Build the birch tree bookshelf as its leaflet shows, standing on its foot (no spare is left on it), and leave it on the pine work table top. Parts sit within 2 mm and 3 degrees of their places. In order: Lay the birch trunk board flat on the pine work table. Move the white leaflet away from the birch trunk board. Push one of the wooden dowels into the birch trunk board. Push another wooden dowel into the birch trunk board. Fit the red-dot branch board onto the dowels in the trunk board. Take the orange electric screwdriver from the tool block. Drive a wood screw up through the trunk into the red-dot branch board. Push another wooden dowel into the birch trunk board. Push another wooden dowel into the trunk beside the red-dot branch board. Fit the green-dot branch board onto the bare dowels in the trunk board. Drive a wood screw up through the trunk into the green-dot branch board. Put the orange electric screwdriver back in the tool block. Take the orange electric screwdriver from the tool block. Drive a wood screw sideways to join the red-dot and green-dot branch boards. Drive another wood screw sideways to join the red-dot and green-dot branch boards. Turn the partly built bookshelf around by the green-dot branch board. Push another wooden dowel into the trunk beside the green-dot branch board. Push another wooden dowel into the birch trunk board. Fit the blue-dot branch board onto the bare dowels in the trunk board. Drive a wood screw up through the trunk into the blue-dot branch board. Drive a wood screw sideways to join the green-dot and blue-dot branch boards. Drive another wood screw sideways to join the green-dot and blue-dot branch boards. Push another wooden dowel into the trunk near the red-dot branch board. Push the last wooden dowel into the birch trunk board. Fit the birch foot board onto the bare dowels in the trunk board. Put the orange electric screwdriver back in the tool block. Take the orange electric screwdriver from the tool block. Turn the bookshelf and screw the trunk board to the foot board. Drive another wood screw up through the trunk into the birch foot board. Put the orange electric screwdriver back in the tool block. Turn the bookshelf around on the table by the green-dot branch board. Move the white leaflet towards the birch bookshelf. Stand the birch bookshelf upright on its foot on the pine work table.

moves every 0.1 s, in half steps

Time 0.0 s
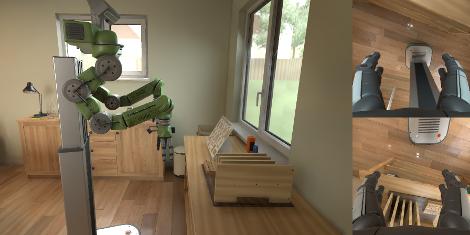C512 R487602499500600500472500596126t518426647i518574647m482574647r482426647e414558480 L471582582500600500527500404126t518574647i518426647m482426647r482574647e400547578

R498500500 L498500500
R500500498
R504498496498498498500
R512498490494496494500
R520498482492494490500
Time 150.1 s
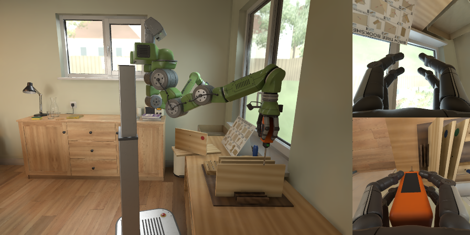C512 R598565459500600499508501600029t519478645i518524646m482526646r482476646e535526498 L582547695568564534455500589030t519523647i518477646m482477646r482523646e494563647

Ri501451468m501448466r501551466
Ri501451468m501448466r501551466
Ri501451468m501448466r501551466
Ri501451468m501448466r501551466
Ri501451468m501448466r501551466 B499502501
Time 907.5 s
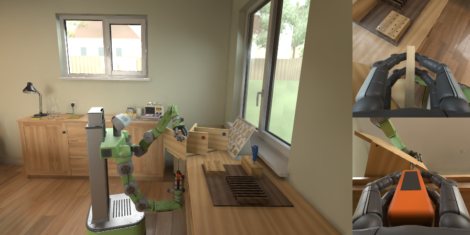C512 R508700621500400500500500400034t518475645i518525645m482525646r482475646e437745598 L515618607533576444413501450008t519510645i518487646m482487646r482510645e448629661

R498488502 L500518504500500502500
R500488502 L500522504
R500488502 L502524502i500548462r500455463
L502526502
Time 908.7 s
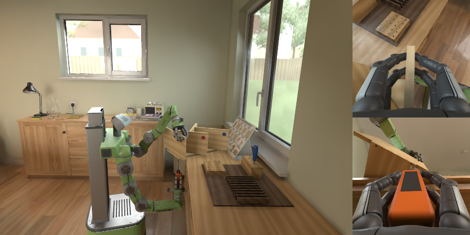C512 R508699621500400501499499400034t518475645i518525645m482525645r482475645e436745598 L515619607533575443413501451008t519510645i518487646m482487645r482510645e448631661

R500472502t500536481i500451470
R500470500
R498468500500500498500
R498468500
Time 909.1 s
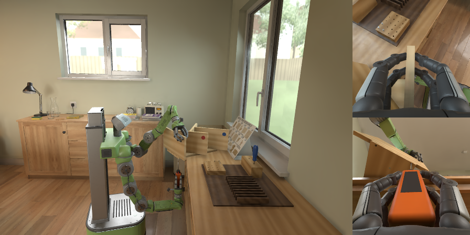C512 R508698621500400502499498400034t518475644i518525644m482526645r482475645e436745598 L515619608533575443413501451008t519510645i518487646m482487645r482510645e448631661

R498468502
hold
hold
R500472500
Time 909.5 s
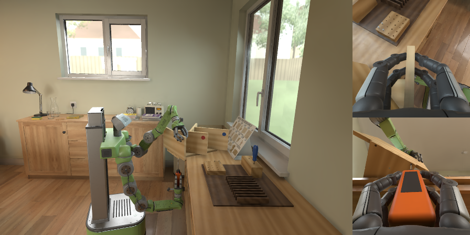C512 R508698622500400501499499400034t518475644i518525644m482526645r482475645e436745598 L514619608533576443413501451008t519510645i518487646m482487645r482510645e448631661

hold
hold
hold
hold
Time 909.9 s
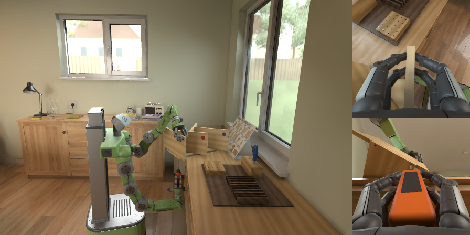C512 R508698621499400501499499400034t518475644i518525644m482526645r482475645e436745598 L514619608533576443413501451008t519510645i518487646m482487645r482510645e448631661

hold
R498474500
hold
R500474500
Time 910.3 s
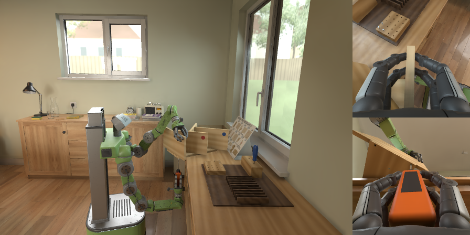C512 R508697621499400502499498400034t518475644i518525645m482526645r482475645e436745598 L514619608533576443413501451008t519510645i518487646m482487645r482510645e448631661

R500474500
R500474500
R498472500
hold
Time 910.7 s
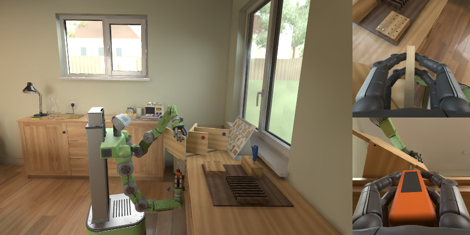C512 R508697621499400502499498400034t518475644i518525644m482526645r482476645e436745598 L514619608533576443413501451008t519510645i518487646m482487645r482510645e448631661

hold
R500474502
R500474502
R500472500
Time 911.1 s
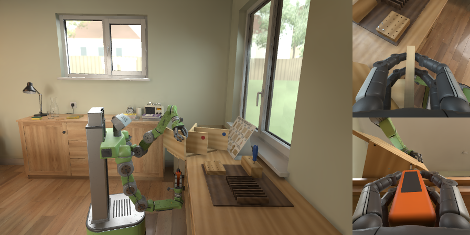C512 R508696621499400501498499400034t518475644i518525644m482526645r482476645e436745598 L514619608533576444413501450008t519510645i518487646m482487645r482510645e448631661

hold
hold
hold
R498472502
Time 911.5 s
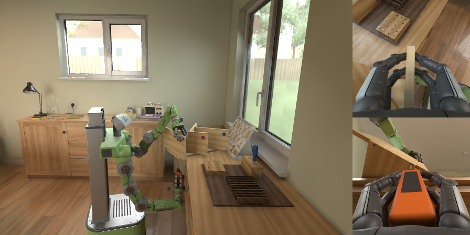C512 R508696621499400502498498400034t518475644i518525644m482526645r482476645e436745598 L514619608533576444413501450008t519510645i518487646m482487645r482510645e448631661

hold
hold
hold
R500474500
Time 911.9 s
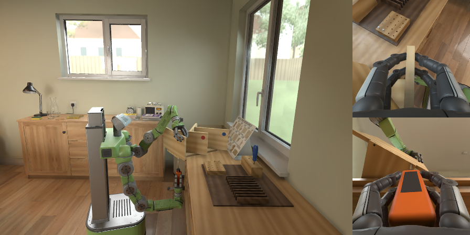C512 R508696621499400501498499400034t518475644i518525644m482526645r482476645e436745598 L514619608533576444413501450008t519510645i518487646m482487645r482510645e448631661

R500472500
hold
hold
hold
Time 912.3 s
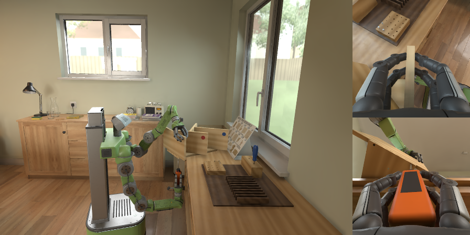C512 R508695621499400502498499400034t518475644i518525644m482526645r482476645e436745598 L514619608533576444413501450008t519510645i518487646m482487645r482510645e448631661

hold
R498472500
hold
hold
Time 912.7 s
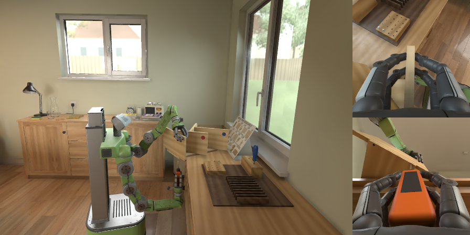C512 R508695621499400502498498400034t517475644i518525644m482526645r482476645e436745598 L514619608533576444413501450008t519510645i518487646m482487645r482510645e448631661

hold
R500472502
hold
hold
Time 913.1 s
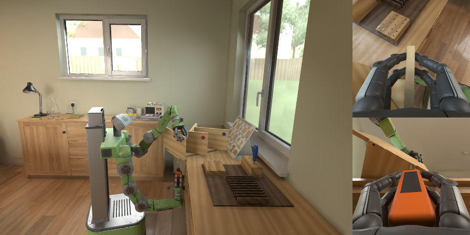C512 R508695621499400501498499400034t517474644i518525644m482526645r482476645e436745598 L515619608533576444413501450008t519510645i518487646m482487645r482510645e448631661

R498472500 L504526498
hold
hold
R500472500502496500500
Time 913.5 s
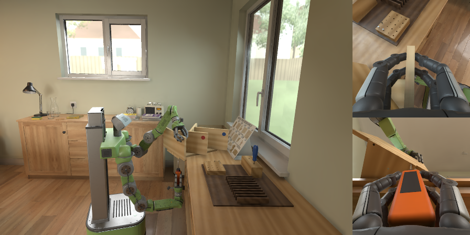C512 R508695621499400502497498400034t517474644i518524644m482526645r482476645e436745598 L515619608533576444413501450008t519510645i518487646m482487645r482510645e448631661

hold
hold
hold
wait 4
L504520500
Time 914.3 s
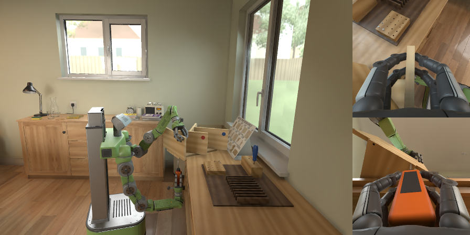C512 R508695621499400501497499400034t517474644i518525644m482526645r482476645e436745598 L515619608533576444413501450008t519510645i518487646m482487645r482510645e448631661

L504518500
L502512500
L502508500e508506498
R498478502 L500504500e508502498
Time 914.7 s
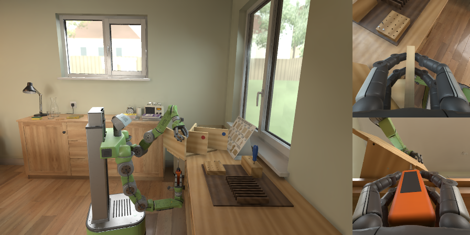C512 R508694621499400501497499400034t517474644i518525644m482526645r482476645e436745598 L515618608533576444413501450008t519510645i518487646m482487645r482510645e448630661

R498484502e500498500 L500502500e508500498
R498492502e498506500 L500500498
R498500502 L498496500
R498508502 L496492500
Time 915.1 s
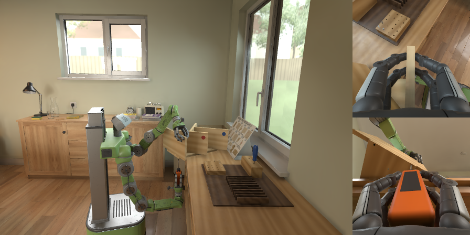C512 R508695621499400500498500400034t517474644i518525645m482526645r482476645e436745598 L516619607532577445413500450008t519510645i518487646m482487645r482511645e449629661

R496516502 Lt500472483i500539474m500539474r500463475
R496528502 Lt500490496i500515494m500515494r500486494
R498538502 L494488504t500501500i500500501m500500501r500499500
R500538502 Lt500501500i500499500m500499500r500501500
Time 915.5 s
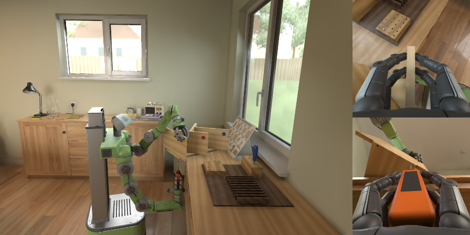C512 R508700622499400500499500400034t518474644i518525645m482526646r482475645e437745599 L516618607532577445413500450010t518512646i518486647m482486646r482512646e449629661

R500534500 Lt500501499i500499499m500499499r500501499
R498526500 Lt500502499i500499499m500499499r500501499
R500516496 L496498502t500506500i500496499m500496499r500506500
R510510478 L494488504t500508501i500493500m500492500r500509501
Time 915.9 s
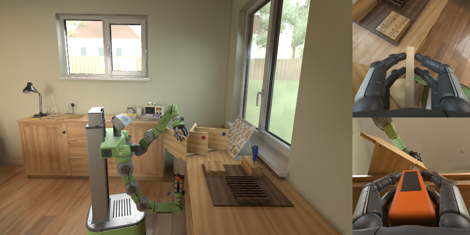C512 R508707621499400501500499400034t518474644i518525645m482526646r482475645e439745599 L515617607532577444413500450019t518516646i518482646m482482646r482515646e449628661

R522510454 L494476508t500507501i500493500
R528512430500500500500 L494466512t500505501i500496501m500496501
R530514414 L492460512i500499500r500503500
R522512404502498500500 L490458512m500501500
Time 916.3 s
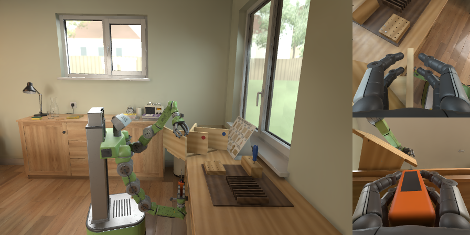C512 R515711605500400501500499400034t518474644i518525645m482526646r482475645e444743596 L514610609532577444413500450030t518522647i518476647m482476647r482522646e447621662

R514508398 L490460512r500501500
R502500396 L492470510
R494496396 L494480506
R488490398 L496490504
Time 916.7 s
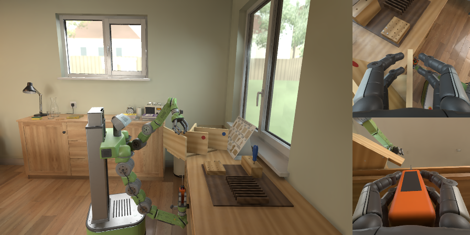C512 R515711583500400500500500400034t518474644i518525645m482526646r482475645e445743589 L513605611532577444413500450030t518522647i518477647m482477646r482523646e445614664

R486482398502500500500
R486478398 L498496502
R488478398502498500500
R482488408
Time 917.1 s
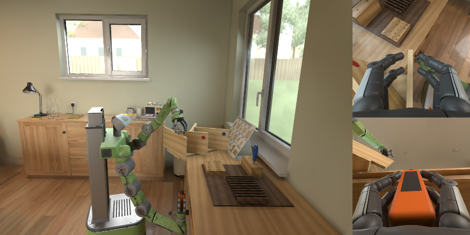C512 R513708564500400500501500400034t518474644i518525645m482526646r482475645e443743582 L513604611532577444413500450030t518522647i518477647m482477646r482523646e445613664

R472500424504500500500
R460516454
R454524482
R458524502
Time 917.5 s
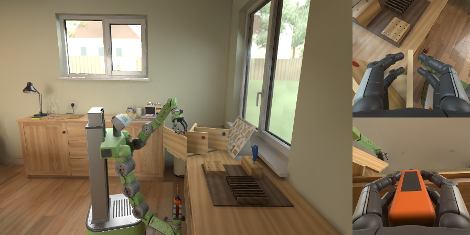C512 R505712553501400499501501400034t518474644i518525645m482526646r482475645e439744579 L513604611532577444413500450030t518522647i518477647m482477646r482523646e445613664

R470516510
R484508510
R494500506
R498496502
hold
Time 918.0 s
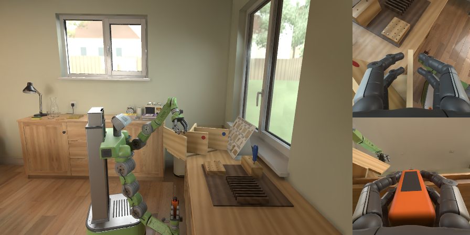C512 R502714554500400498501502400034t518474644i518525645m482526646r482475645e436746581 L513604611532577444413500450030t518522647i518477647m482477646r482523646e445613664

hold
hold
hold
L498498500
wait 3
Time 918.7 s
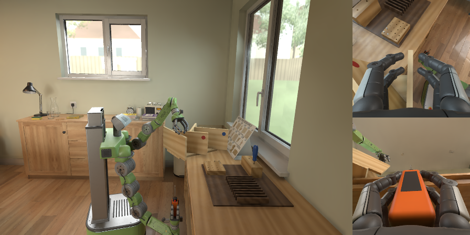C512 R502714554500400498501502400034t518474644i518525645m482526646r482475645e436746581 L514604611532577444413500450030t518522647i518477647m482477646r482523646e445613664

R498494500 L498496502
R498488500e500492500 L498490502e506496498
R498476500e500480500 L496480502e506486498
R500466502e502468500 L496470502e504474500
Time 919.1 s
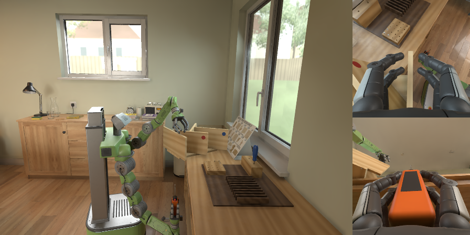C512 R502712554500400498501502400034t518474644i518525645m482526646r482475645e436744581 L514601611532577444413500450030t518522647i518477647m482477646r482523646e445611664

R500458502e500462500 L496460502e502462500
R498448500e498460500 L498452502e500450502
R498442500e496458502 L498446502e498442502
R498446502e498458502 L496448502e498448502
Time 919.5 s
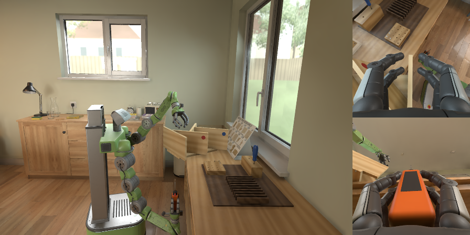C512 R502703554500400498501502400034t518474644i518525645m482526646r482475645e435736581 L514593611532577444413500450030t518522647i518477647m482477646r482523646e445601664

R498452502e500458500 L496454502e500456500
R498456500e500458500 L498458502e502460500
R498456500e502458498 L498460502e504462500
R498456502e502458500 L496456502e502460500
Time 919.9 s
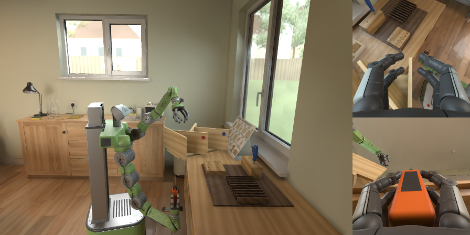C512 R502693554500400498501502400034t518474644i518525645m482526646r482475645e435727581 L514583611532577444413500450030t518522647i518477647m482477646r482523646e445592664

R498452502e500458500 L496456502e502458500
R500454500e502456500 L496456502e502458500
R498454500e502456500 L496456502e502458500
R498456502e502456500 L498458502e502460500
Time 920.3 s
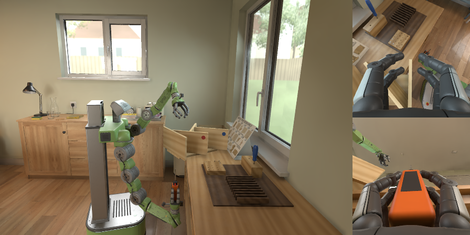C512 R502685554500400498501502400034t518474644i518525645m482526646r482475645e435718581 L514575611532577444413500450030t518522647i518477647m482477646r482523646e445583664

R498454502e500456500 L496456502e502458500
R498452500t500536483m501449468r501550468e500456500 L496456502e502458500
R498452500e500456500 L496454502e502456500
R498452502e502456500 L496454502e502458500
